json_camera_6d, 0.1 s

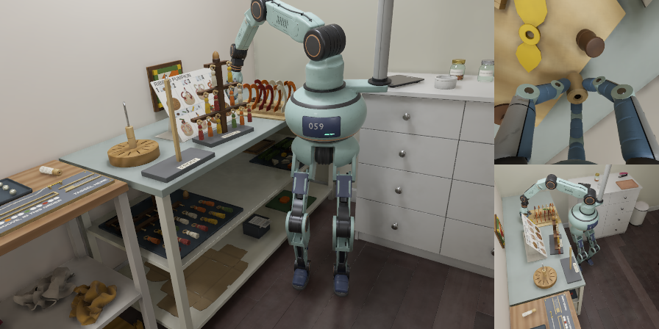R -85 -378 2029, -15 85 50, -87 -36 34, 22, tips 0 -18 146, 15 8 146, -19 10 146. Base. Camera 1283, -7 -91 -40
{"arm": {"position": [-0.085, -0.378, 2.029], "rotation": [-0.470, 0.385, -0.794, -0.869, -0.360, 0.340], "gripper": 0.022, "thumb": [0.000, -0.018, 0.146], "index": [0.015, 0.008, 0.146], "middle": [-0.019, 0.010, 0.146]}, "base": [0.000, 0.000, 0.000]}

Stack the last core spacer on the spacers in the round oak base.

{"arm": {"position": [-0.085, -0.387, 2.025], "rotation": [-0.470, 0.385, -0.794, -0.869, -0.359, 0.340], "gripper": 0.008, "thumb": [0.000, -0.006, 0.141], "index": [0.001, 0.001, 0.137], "middle": [-0.002, 0.002, 0.138]}, "base": [0.000, 0.000, 0.000]}
